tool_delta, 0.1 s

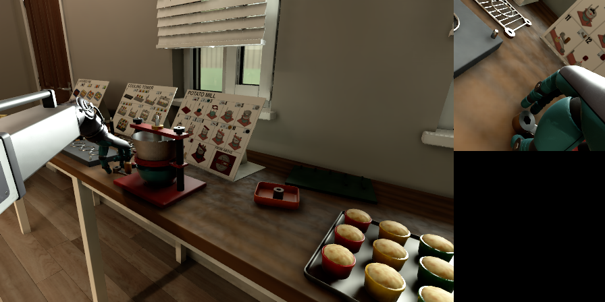R -364 312 748, 0 100 1, 52 0 86, 38, tips 15 21 122, 24 74 123, 6 75 123, -9 31 78, -19 32 70. Base. Camera 331, 1 30 95, 100 -4 0

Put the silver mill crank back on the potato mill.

R500500500500500500495t500503500i500492500m500496500r500500499l501501500 B500500500
